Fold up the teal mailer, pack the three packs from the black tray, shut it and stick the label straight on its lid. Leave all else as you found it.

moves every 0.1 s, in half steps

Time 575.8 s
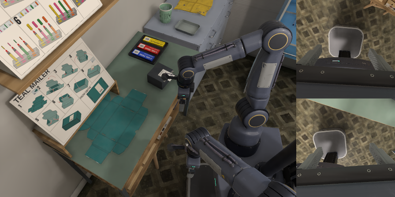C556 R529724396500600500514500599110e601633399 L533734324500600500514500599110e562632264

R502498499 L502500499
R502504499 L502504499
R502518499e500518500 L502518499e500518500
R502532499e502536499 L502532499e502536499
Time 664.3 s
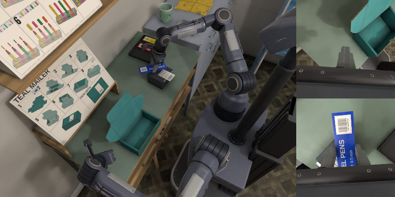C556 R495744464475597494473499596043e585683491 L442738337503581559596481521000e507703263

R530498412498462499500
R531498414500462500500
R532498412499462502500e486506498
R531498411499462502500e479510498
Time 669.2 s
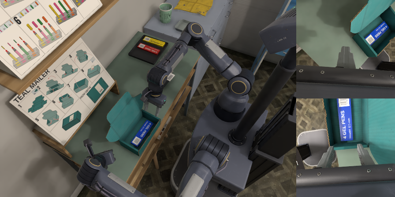C556 R494745394486597478416500554054e548685470 L442738337503581559596481521000e507703263

R566498595e586494575
R562498600500504497500e592494570
R551498604500510497500e593496560
R532498608500520500500e589500549
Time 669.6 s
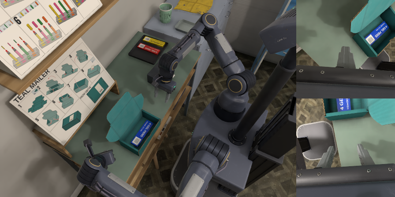C556 R506744414486597479418500557054e567684485 L442738337503581559596481521000e507703263

R509498613500528500500
R492500611500536500500
R483502606500538500500
R482502605501540498500e544498513
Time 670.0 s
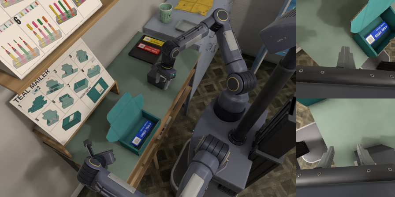C556 R506745437481597482433500574054e582683491 L442738337503581559596481521000e507703263

R482500602501540498500e533502510
R480500607500540500500e529502509
R480500604502538501503e523502507
R482500605502540501500e517502504
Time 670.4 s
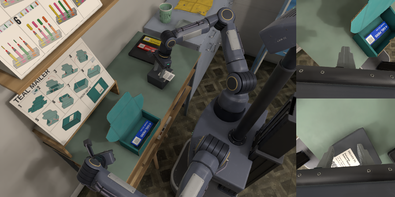C556 R502745459477597488457501590054e589683492 L442738337503581559596481521000e507703263

R482500602500540500500e510504503
R480500604500540500500e505504504
R480502604502540501500e497506503
R483502604502540501500e495508503
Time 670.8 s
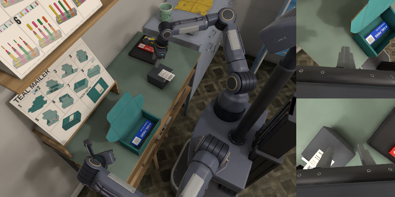C556 R498745480475597495484501599057e590684493 L442738337503581559596481521000e507703263

R483500604502540501500e487510502
R482498605500540500500e480512502
R482500602500538500500e476516501
R482500605502538501500e469518500
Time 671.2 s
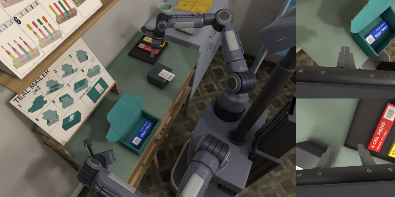C556 R494745502475597502512501599057e587687494 L442738337503581559596481521000e507703263

R483500604503540500500e464520499
R483502604503540500500
R483506601500538500503
R484532586502532501500
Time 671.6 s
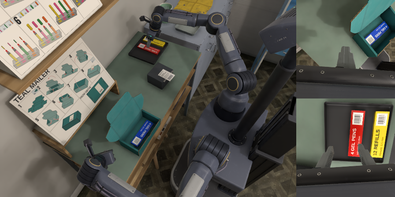C556 R490746523477597509539501592057e578692493 L442738337503581559596481521000e507703263

R490552562502524501500
R496542533502514501500
R500516513502506501503
R503500500502500501503
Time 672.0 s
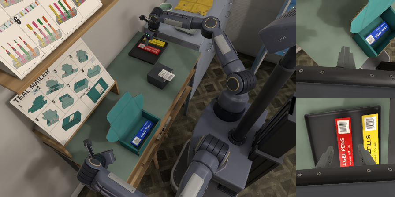C556 R489754532478597513550500587057e574697493 L442738337503581559596481521000e507703263

R503500500500500500503 L503498500
R501500498500500500503
hold
hold
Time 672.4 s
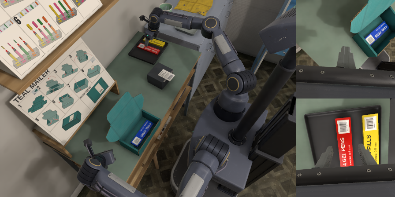C556 R489754532478597513550500587060e574697493 L442738337503581559596481521000e507703263

hold
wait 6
R503516497
R503532497
R503544497
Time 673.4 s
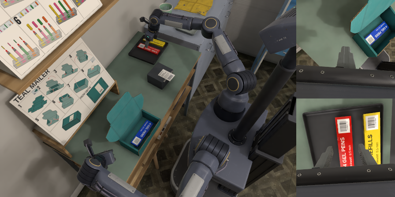C556 R489757532478597513550500587060e574698494 L442738337503581559596481521000e507703263

R503540500e499526507
R503536500
R503532500
R503524500
